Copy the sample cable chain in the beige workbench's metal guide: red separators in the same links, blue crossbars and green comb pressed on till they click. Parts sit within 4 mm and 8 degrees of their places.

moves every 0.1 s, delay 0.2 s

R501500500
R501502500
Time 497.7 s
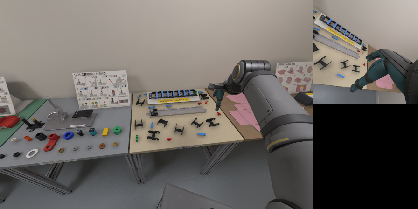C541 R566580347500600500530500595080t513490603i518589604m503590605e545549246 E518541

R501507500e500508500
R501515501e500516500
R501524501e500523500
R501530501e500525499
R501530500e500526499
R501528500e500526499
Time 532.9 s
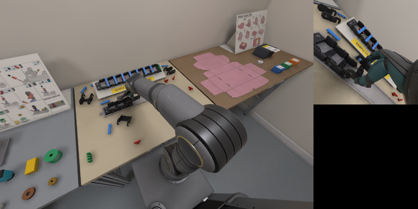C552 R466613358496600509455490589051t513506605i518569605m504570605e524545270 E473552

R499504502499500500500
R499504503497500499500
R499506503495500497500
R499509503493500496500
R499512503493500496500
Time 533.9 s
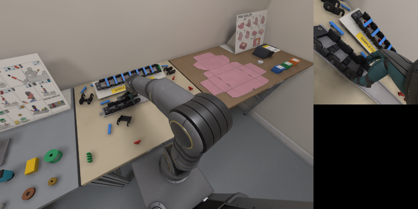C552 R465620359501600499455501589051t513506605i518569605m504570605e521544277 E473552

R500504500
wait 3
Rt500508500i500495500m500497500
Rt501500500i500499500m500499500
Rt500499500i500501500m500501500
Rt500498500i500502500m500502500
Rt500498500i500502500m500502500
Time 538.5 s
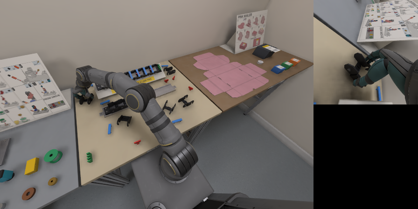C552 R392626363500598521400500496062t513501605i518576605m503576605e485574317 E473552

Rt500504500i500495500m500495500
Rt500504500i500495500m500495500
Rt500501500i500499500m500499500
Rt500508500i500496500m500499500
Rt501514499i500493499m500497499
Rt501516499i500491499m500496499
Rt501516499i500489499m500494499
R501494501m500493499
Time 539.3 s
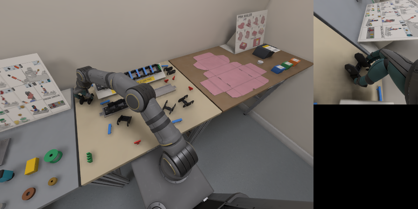C552 R392626363499598521400500496052t513506605i518570605m503570605e485574317 E473552

R501488500500499501500
R503483496500494501500t500516499
R505483491500488500500
R508486484500480500500
R510490478500474500500
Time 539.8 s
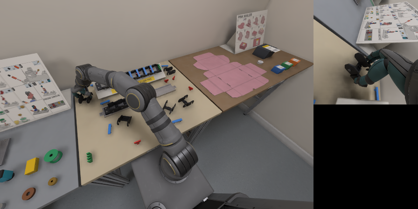C552 R392622362498598521400500492051t513506605i518569605m503570605e486573317 E473552

R512493473500468500500
R513495470499465500500
R513497469499463500500
R513499469499462500500
R514501469500462500500
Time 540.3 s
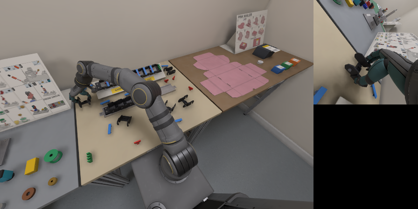C552 R396619351490598518413500451051t512506605i518569605m503570605e490572320 E473552

R514502469500462500500
R512503471499465500500
R511504475499469499500
R509504480499476499500
R507503485500482500500
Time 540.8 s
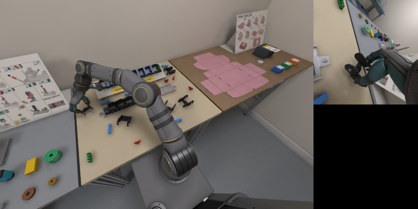C552 R401619338481598510451500413051t512506605i518569605m503570605e490575322 E473552

R504502492500489500500
hold
R501500499
hold
hold
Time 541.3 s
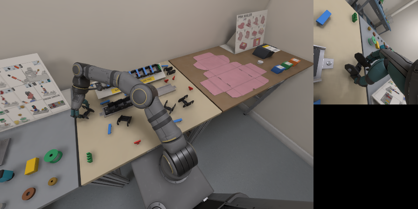C552 R403620333480598506470500404051t512506605i518569605m503570605e488578323 E473552

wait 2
R500505499500501499500
R500511498
R500514498
R501512500
R501508501
R501505501
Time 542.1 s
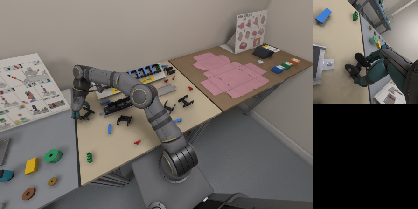C552 R403624332481598506470500405051t512506605i518569605m503570605e488578323 E473552

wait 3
Rt501512499i499492499m500495499
Rt500504500i500497500m500498500
Rt500499500i500501500m500501500
Rt500499500i500502500m500502500
Rt500499500i500502500m500502500
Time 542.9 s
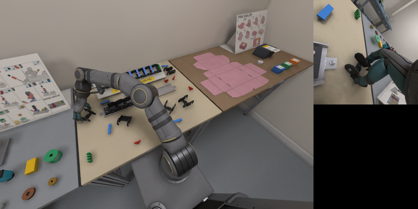C552 R403626332481598506470500405054t512504604i518570605m503570605e488578323 E473552

Rt500498500i500502500m500503500
Rt500495500i500506500m500506500
Rt500496500i500506500
Rt500499500
hold
R500498500
R500494500
R501490500
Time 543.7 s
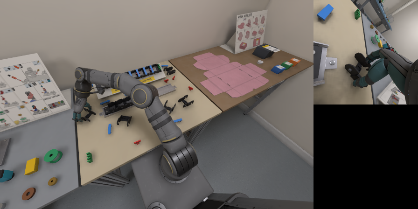C552 R403626333481598506470500405064t512500604i518577605m503577605e488578323 E473552

R501487500
R501486500500501500500t500498500i500503500m500503500
R500484500500506499500t500497500
R500482500500513499500m500503500
R500485501499523499500
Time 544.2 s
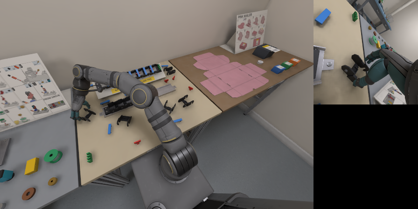C552 R403622332481598506469500405066t512500604i518579605m503579605e488578323 E473552

R500490501499532498500
R500494501498539498500
R500495500498543498500
R500496500498545499500
R500496500498546499500
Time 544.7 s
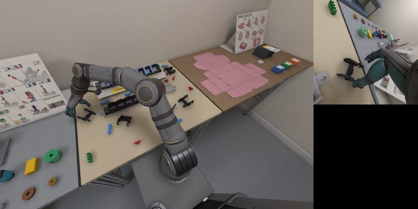C552 R403617332488599512433501426070t512498604i518580605m503581605e495568319 E473552

R500496501497546499500
R500496501497546500500
R500497501497545500500
R500497501497545500500
R500497501497546501500
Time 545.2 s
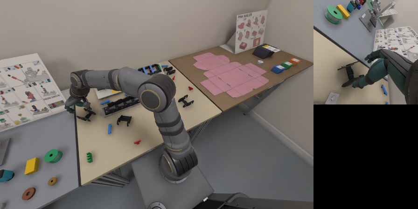C552 R403616333499599512401501486070t512498604i518580605m503581605e500556306 E473552

R500497501498546502500
R499498501498546502500
R499499501498546502500
R500499502498546502500
R500500502499546502500
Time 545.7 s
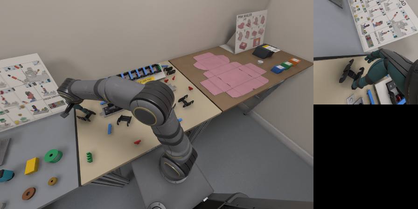C552 R405614333504600506414501552070t512498604i518580605m503581605e500551293 E473552

R501501501499546501500
R500501501500546502500
R500501501500547502500
R501501501500546502500
R501502500500542502500
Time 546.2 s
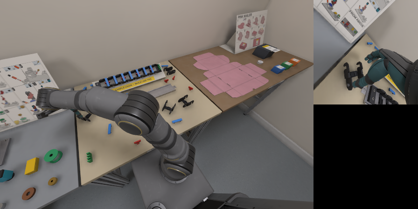C552 R405614333503600501467501594070t512498604i518580605m503581605e491554288 E473552

R501502500500536502500
R501501500501529502500
R501501501501521501500
R501501501500513500500
R501500501500506500500
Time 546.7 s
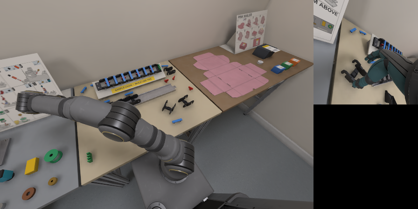C552 R403616333500600500522500597070t512498604i518580605m503581605e476565288 E473552

hold
hold
hold
R501509501
R501517501
R501522501
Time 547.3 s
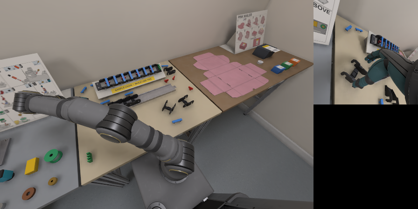C552 R403616333500600500530500595070t512498604i518580605m503581605e474568288 E473552

R501520501t500503500i500497500m500497500
R501516501t500505500i500494500m500495500
R501511501t500505500m500495500
Rt500505500i500494500m500495500
R501502500t500505500i500494500m500495500
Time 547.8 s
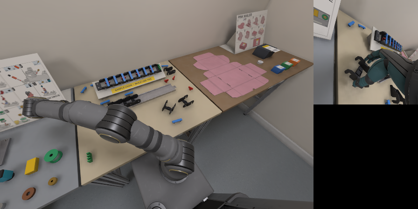C552 R403624333500600500530500595065t512500604i518578605m503578605e473568288 E473552

Rt500505500i500494500m500495500
Rt500505500i500494500m500495500
R500500501t500499500i500500501m500495500
Rt500503500i500498500m500499500
Rt501510500i500495500m500499500
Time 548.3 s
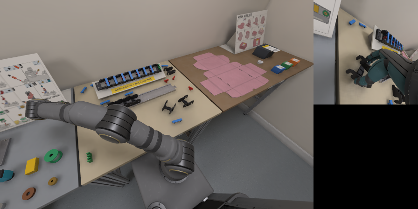C552 R403626333500600500530500595053t512505604i518570605m503571605e473568288 E473552

Rt501517499i500491499m500498499
Rt501517499i500490499m500496499
R501499501t501517499i500489499m500494499
R501494501
R501489501
R501487500
R502487501
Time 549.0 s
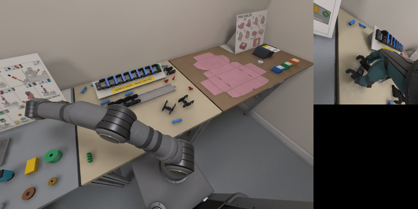C552 R403625333500600500530500595051t513506605i518570605m503570605e473568288 E473552

R510484504500498500500
R520480509501494500500
R534478515501489500500
R546479519502485499500
R556481523502483499500
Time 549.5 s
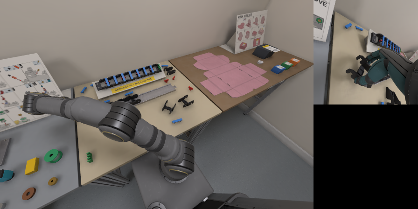C552 R407618335500600501526499597051t513506605i518570605m503570605e477565288 E473552

R562484526502481499500
R564489527502480500500
R565494527503479500500
R566498527503480500500
R566500527503480500500
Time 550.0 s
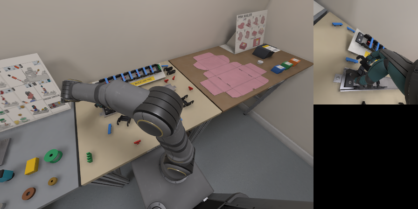C552 R431611346499600504499496600051t513506605i518570605m503570605e501550285 E473552

R565502527502480500500
R564503526502480500500
R559503524502481500500
R552503522502484500500
R541506518502487500500
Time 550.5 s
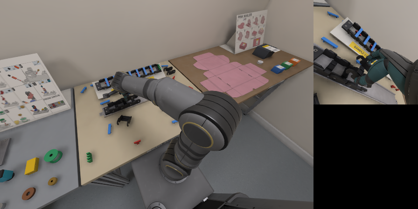C552 R461610357497600507469492595051t513506605i518570605m503570605e526544278 E473552

R531508514501491500500
R518507508501494500500
hold
hold
hold
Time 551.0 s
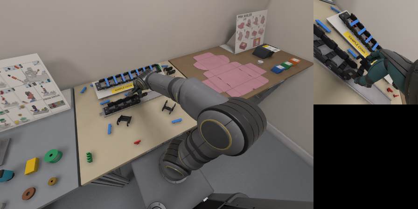C552 R474613364495599509454490588051t513506605i518570605m503570605e534545276 E473552

hold
R501502501
R502503500499501500500
R501505500
R500504500
R500504501
R500504502500500499500
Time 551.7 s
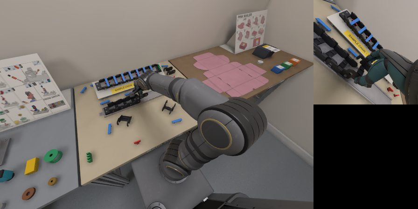C552 R475614363495600509454490588051t513506605i518570605m503570605e534545276 E473552

R499505503497500498500
R499506503495500497500
R499509503493500497500
R499511503493500497500
R499513502495500497500
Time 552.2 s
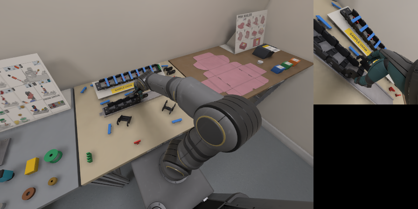C552 R475616364497600506454494589051t513506605i518570605m503570605e532545278 E473552

R499513501
R500511501
R500509501
R500506501
hold
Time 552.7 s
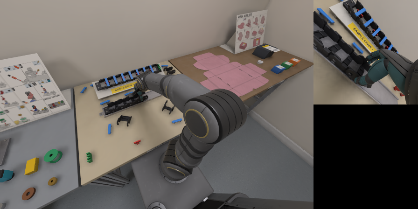C552 R475621364501600499454501589051t513506605i518570605m503570605e527545281 E473552

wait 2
Rt500512499i499492499m501496500
Rt500504500i500497500m500499500
Rt500499500i500501500m500501500
Rt500499500i500501500
Rt500498500i500502500m500502500
Rt500498500i500502500m500503500
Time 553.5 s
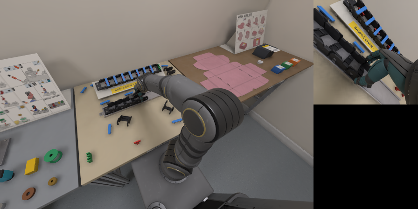C552 R474623364501600499454501589055t512504604i518571605m503572605e526545281 E473552

Rt500495500i500506500m500505500
Rt500497500
Rm500503500
hold
R500499501
R500495501
R501490501
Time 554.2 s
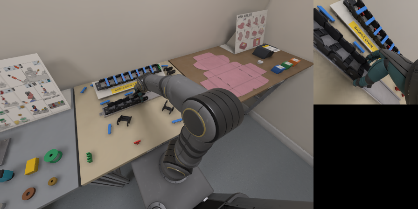C552 R474623364501600499454501589064t512501605i518577605m503577605e526545281 E473552

R501487500
R501486500500501500500t500497500i500503500m500503500
R503485499500506500500
R508484498499513500500m500503500
R514487495500523500500
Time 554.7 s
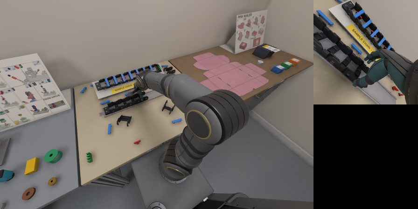C552 R475618364501600500455501589067t512499605i518579605m503579605e528545281 E473552

R519491494500532500500
R523495492500538500500
R525496492500542500500
R527497491500544500500
R527497491500545499500
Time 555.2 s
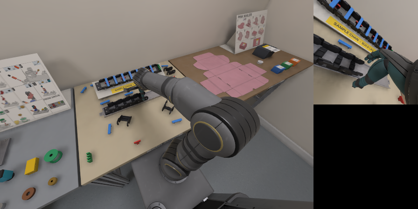C552 R482614362500600499494501600070t512498605i518580605m503581605e531545276 E473552

R527498491500546499500
R527498491500546499500
R527499490500546499500
R527500490500545499500
R526501490500545499500
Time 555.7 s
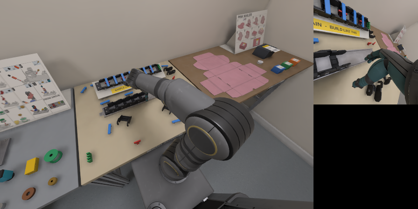C552 R494613358499600500558501582070t512498605i518580605m503581605e528545275 E473552

R527502490499545500500
R527502490499545500500
R527502491499545500500
R526503491499545499500
R526503491499544499500
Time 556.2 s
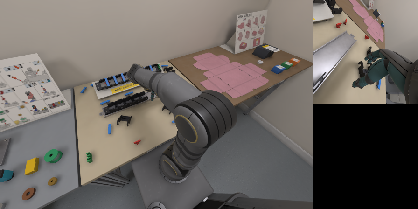C552 R507613353499600500596501527070t512498605i518580605m503581605e524544279 E473552

R525503491500541499500
R522502492500536500500
R517502494500528500500
R512502496499521500500
R507501498499512500500
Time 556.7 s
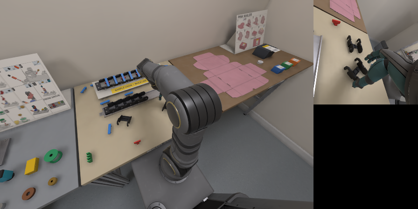C552 R516614349500600500594500466070t512498605i518580605m503581605e519545285 E473552

hold
hold
hold
R500509500
R500517500
R500522500500500499500
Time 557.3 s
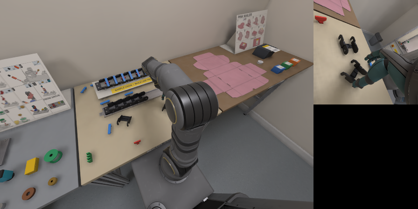C552 R518615348500600500588500453070t512498605i518580605m503581605e518545287 E473552

R500521501t500503500i500498500m500497500
R500517501t500505500i500495500m500495500
R501512500m500495500
Rt500504500i500495500m500495500
Rt500504500i500495500m500495500
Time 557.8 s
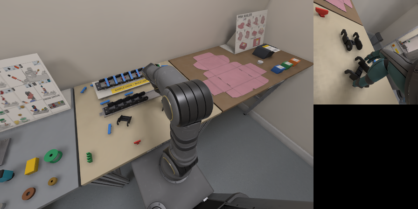C552 R518622348501600500588499453065t513500605i518578605m503578605e516546290 E473552

R500501501t500504500i500495500m500495500
Rt500504500i500495500m500495500
Rt500499500i500495500m500495500
Rt500503500i500498500m500499500
Rt501510500i500496500m500499500
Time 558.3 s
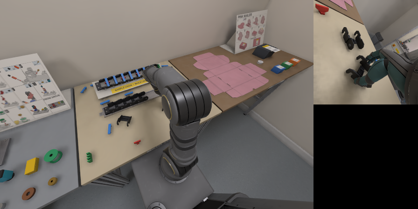C552 R518624348501600500588499453054t513505605i518571605m503571605e516546290 E473552

Rt501518499i499493499m500498499
Ri499492499m500496499
R500499500t501517498i500490499m500494499
R500494500i500489499
R500489500
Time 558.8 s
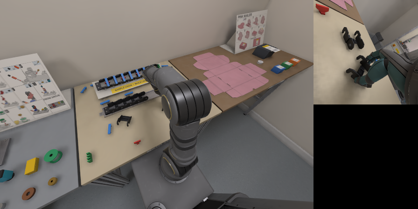C552 R518624348501600500588499453051t513507605i517571605m503571605e516546290 E473552

R500487501
R500488501500499500500
R497487503500494500500
R494484504500486500500
R490485507499477499500
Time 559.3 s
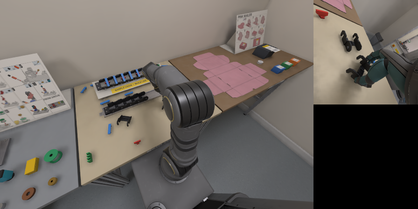C552 R518620348500600500589500454051t513507604i518570605m503571605e517546289 E473552

R486488510499469499500t500516499
R483491512500462498500
R481492513500458498500
R480492513500456498500
R480492513500455498500
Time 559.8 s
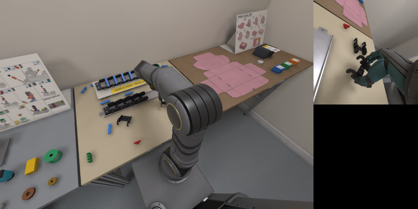C551 R513614349502600500600498493051t513507604i518570605m503571605e518545282 E473552

R480493513501455498500
R480493513501455499500
R481494514501455499500e520501484
R480494514501455499500
R481495513502456499500
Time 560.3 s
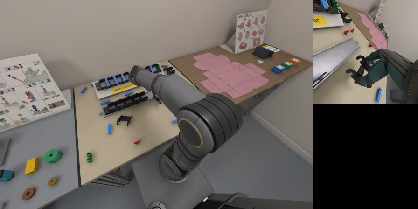C552 R506611357504600502582495557051t512507605i518570605m503571605e525544277 E473552

R481496513502456499500
R481498513502455500500
R481500514502455500500
R481501514502455501500
R481502514502456501500
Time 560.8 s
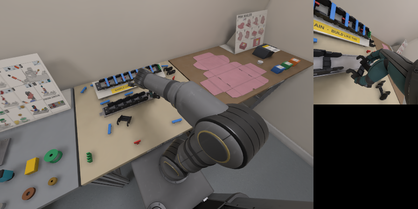C552 R495610363503600507528493596051t512507605i518570605m503571605e532545272 E473552

R483502513502460501500e517503512
R486502512502465501500
R489505510502472501500
R492507508501479501500
R495506505501488501500
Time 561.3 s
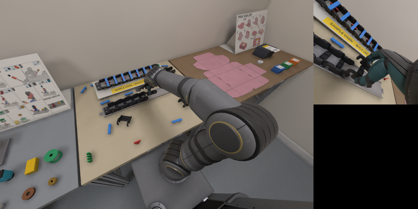C552 R489611368498600509468491594051t512507605i518570605m503571605e540546274 E473552

hold
hold
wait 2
R501502499499499500500
R501505499499499499500
R501506499
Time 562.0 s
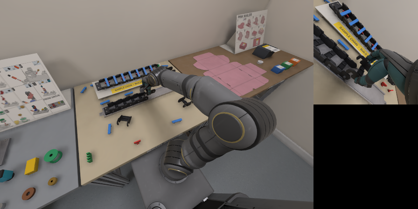C552 R487613370495599510455489589051t512507605i518570605m503571605e543547279 E473552

R500505500
R500504501
R500503502
R499504503498500499500
R499506503495500497500
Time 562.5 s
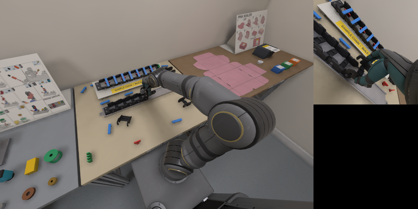C552 R488615369496600509454490588051t512507605i518570605m503571605e542547279 E473552

R499509503493500496500
R499512502493500496500
R499513502495500498500
R500513501
R500511501
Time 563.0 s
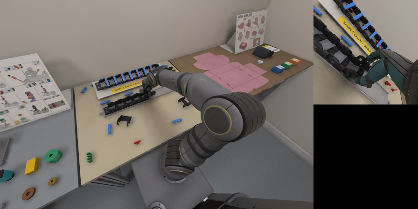C552 R487618370500600502454498589051t512507605i518570605m503571605e538546282 E473552

R500508501
R499506501
hold
hold
hold
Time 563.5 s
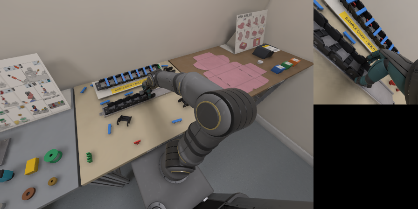C552 R487622370500600500454500589051t512507605i518570605m503571605e535546284 E473552

Rt501512500i500492500m500495500
Rt500504500i500497500m500498500
Rt500499500i500501500m500501500
Rt500499500i500501500m500502500
Rt500499500i500502500m500502500
Rt500498500i500503500m500503500
Rt500495500i500506500m500505500
Rt500496500
Rt500498500
hold
